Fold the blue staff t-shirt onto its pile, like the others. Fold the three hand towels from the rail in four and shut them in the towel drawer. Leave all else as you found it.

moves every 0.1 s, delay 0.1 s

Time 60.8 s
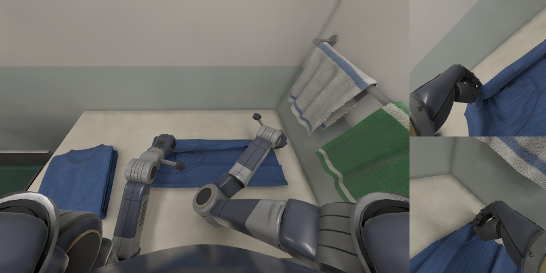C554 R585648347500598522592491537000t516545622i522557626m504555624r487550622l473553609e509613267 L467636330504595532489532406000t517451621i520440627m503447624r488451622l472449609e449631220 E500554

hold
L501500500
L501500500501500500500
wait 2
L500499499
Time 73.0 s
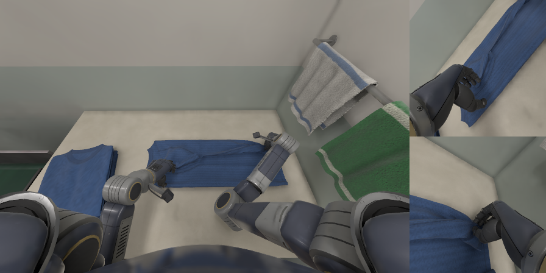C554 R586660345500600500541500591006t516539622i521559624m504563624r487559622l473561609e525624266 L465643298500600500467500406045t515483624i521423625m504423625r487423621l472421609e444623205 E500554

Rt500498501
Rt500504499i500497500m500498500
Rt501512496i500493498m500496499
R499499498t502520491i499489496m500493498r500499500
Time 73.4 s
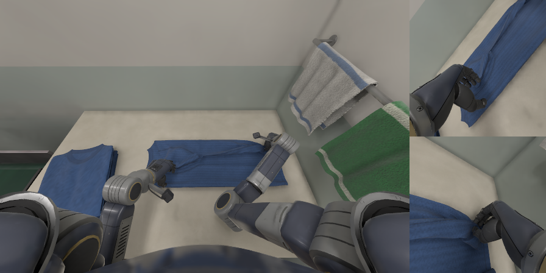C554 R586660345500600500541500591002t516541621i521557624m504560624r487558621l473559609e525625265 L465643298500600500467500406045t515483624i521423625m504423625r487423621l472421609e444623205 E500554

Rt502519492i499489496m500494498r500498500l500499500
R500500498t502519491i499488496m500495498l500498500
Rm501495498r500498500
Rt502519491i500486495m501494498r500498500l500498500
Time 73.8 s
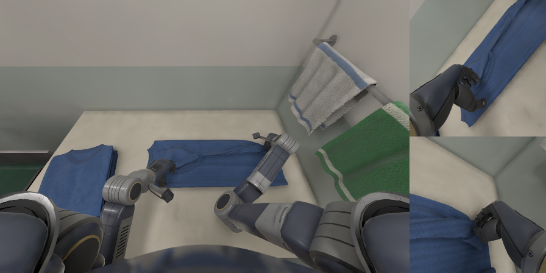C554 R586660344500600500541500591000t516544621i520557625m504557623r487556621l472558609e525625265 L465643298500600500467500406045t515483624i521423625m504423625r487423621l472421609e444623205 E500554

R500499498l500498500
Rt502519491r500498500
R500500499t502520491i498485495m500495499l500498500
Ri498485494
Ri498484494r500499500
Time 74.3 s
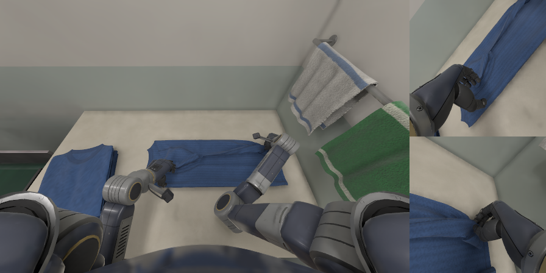C554 R585660344500600500541500591000t516544622i521557625m504555624r487552621l472554609e526625265 L465643298500600500467500406045t515483624i521423625m504423625r487423621l472421609e444623205 E500554

Rt503521490m500494498r500498500l500499500
Ri499483494l500499500
Ri499483493l500499500
Rt503522489i499482493r500499500l500498500
Rm501494498
R500499499
R500497499t502523489r500499500
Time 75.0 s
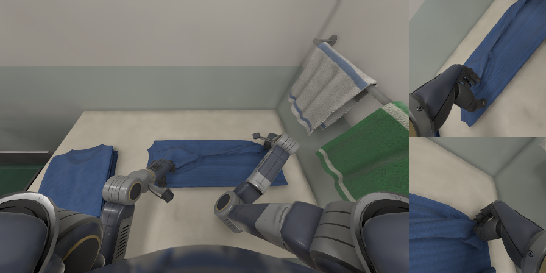C554 R585660344500600500541500591000t516544622i524556626m504554624r487551621l472552609e525625265 L465643298500600500467500406045t515483624i521423625m504423625r487423621l472421609e444623205 E500554

R501495500m500494497
R502492501500499500500
R502488501500498500500i496482493r500499500l500499500
R503485503500498500500
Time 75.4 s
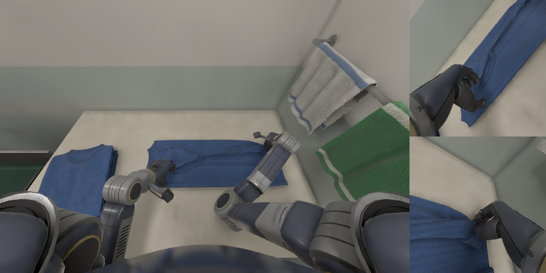C554 R586657345500600500540500592000t516545622i524556626m504554625r487550621l472552609e526624267 L465643298500600500467500406045t515483624i521423625m504423625r487423621l472421609e444623205 E500554

R504484504500498500500m501493497
R503484505500497500500t503523488r500499500
R503485506500497500500t503524488
R504486507500497500500i497481492
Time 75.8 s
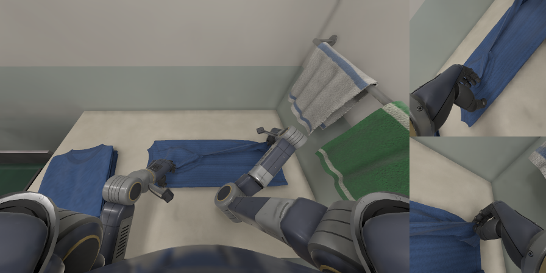C554 R587650347500600500537500593000t516544622i523556626m504553625r487549621l472551609e526622273 L465643298500600500467500406045t515483624i521423625m504423625r487423621l472421609e444623205 E500554

R504488508500497500500
R504488510501496500500i495482492l500499500
R504488512501496500500i492486493
R504489513500496500500
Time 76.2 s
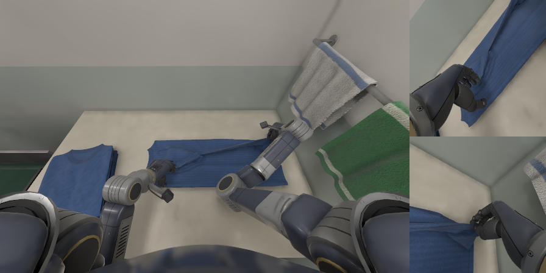C554 R589645351500600500532500595000t515546622i525553626m504554625r487549621l472551609e528619281 L465643298500600500467500406045t515483624i521423625m504423625r487423621l472421609e444623205 E500554

R503490513500496500500i496483493
R503492512500497500500i498482492
R502494510500498500500e502491513
R501496507501498500500t506522489
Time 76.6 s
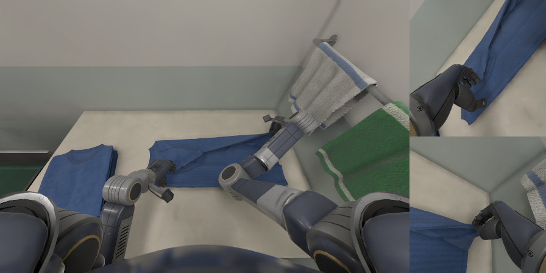C554 R590641357500600500527500596000t511547622i519555626m504556626r487549621l472550609e530615287 L465643298500600500467500406045t515483624i521423625m504423625r487423621l472421609e444623205 E500554

R501497503
hold
hold
hold
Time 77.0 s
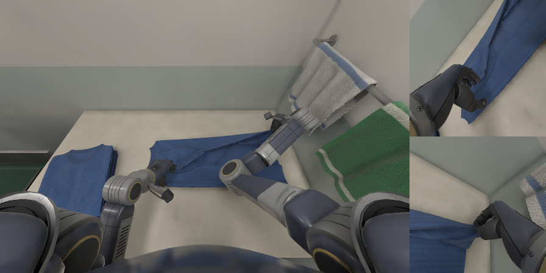C554 R591640359500600500525500597000t511547621i518556626m503556626r487549621l472550609e530614288 L465643298500600500467500406045t515483624i521423625m504423625r487423621l472421609e444623205 E500554

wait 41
R501500498
R501501496502499500500
R501502492504499499500
R501503489506499499500
R502505485507499498500
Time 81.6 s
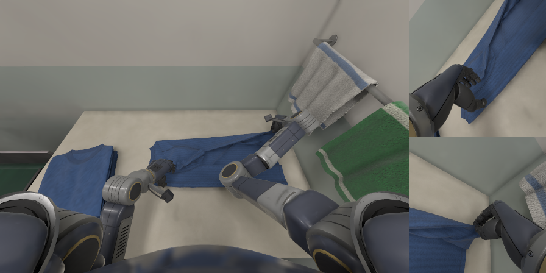C554 R591641357501600504524495597000t511547622i518556626m503556626r487549621l472550609e530617284 L465643298500600500467500406045t515483624i521423625m504423625r487423621l472421609e444623205 E500554

R502506483508498498500
R501508482509498498500
R501510482509498498500e502517465
R501510482509498498500e504516463
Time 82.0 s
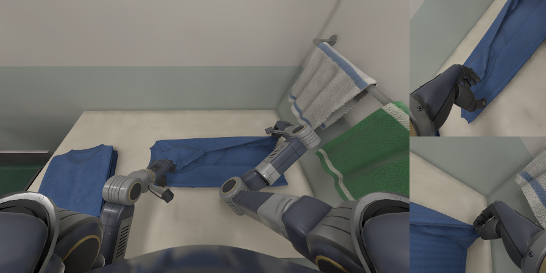C554 R592644350504598517521482596000t511546622i518556626m503556626r487549621l472550609e530625270 L465643298500600500467500406045t515483624i521423625m504423625r487423621l472421609e444623205 E500554

R501511482509498499500e508516458
R501513482509498499500e509513456
R502514483509499498500
R502514483510499498500
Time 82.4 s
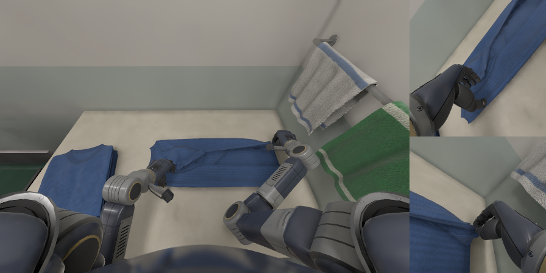C554 R592650343506595531518468593000t511546622i518556626m503556626r487549621l472550609e533630252 L465643298500600500467500406045t515483624i521423625m504423625r487423621l472421609e444623205 E500554

R501516482509499499500
R501517484507499499500
R501515487506499499500
R501511490504499499500
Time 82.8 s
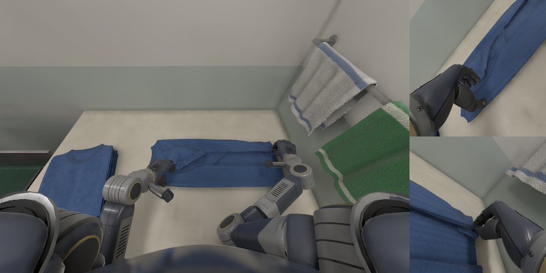C554 R593656337507590543515456588000t511546622i518556626m503556626r487549621l472550609e525628249 L465643298500600500467500406045t515483624i521423625m504423625r487423621l472421609e444624205 E500554

R500506493502500499500
R500502497
hold
hold
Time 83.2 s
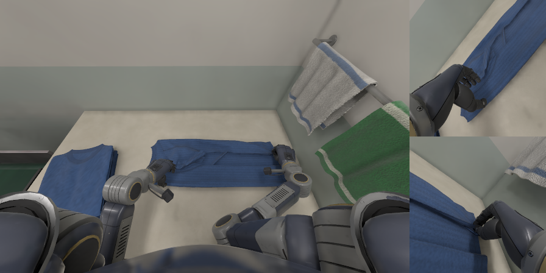C554 R593658335508588546515453587000t511546622i518556626m503556626r487549621l472550609e523627249 L465643298500600500467500406045t515483624i521423625m504423625r487423621l472421609e444624205 E500554

R500500499
hold
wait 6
R500499500499500500500 L500499501500502500500
R501498500497500501500t507517492i502485494m501492496r500501500l500502500 L500499503500503500500t500501500i500499500r500499500l500499500
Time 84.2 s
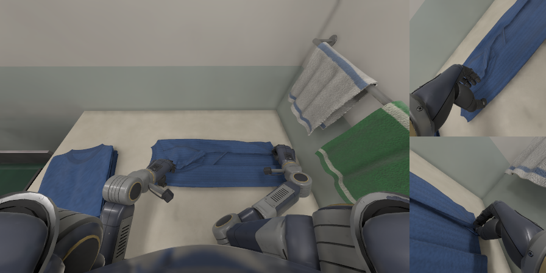C554 R593659335508589546515454587000t511546622i518556626m503556626r487549621l472550609e523627249 L465643298500600500467500406045t515483624i521423625m504423625r487423621l472421609e444624206 E500554

R501497501495500501500t505503499i502494497m501498498r500507500l500506500 L500498506500506500500
R500497501495500501500t504492502i502501499m501501499r501507500l500509500 L500497510500509500500i500498500m500499500r500498500l500499500
R500498500496500501500t503485502i500507499m500506499r500511500l500511500 L500497514500511500500t500501500i500499500
R501497500496500501500t503487503i500505500m500503500r500506500l500506500 L500497517500514500500t500502500i500498500m500498500l500498500
